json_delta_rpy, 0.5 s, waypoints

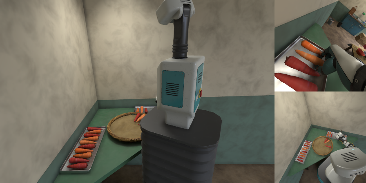R 219 -631 25, 7 -12 -99, -87 -49 0, 13, tips 15 27 124, 16 67 125, 7 43 65, -9 41 58, -21 40 53. Base. Camera -201 662 717, 50 -80 -34, -86 -52 -5

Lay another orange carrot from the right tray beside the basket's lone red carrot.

{"arm": {"position": {"x": 2.2, "y": 2.6, "z": 32.3}, "rotation": {"roll": 0.1, "pitch": 0.0, "yaw": 1.0}, "grip": 0.00, "thumb": {"thumb_x": 1.9, "thumb_y": 19.3, "thumb_z": -5.9}, "index": {"index_x": 2.4, "index_y": -19.8, "index_z": -5.9}, "middle": {"middle_x": 0.0, "middle_y": 1.8, "middle_z": -2.6}, "ring": {"ring_x": -0.6, "ring_y": 2.6, "ring_z": -2.2}, "little": {"little_x": -0.2, "little_y": 1.4, "little_z": -1.6}}}
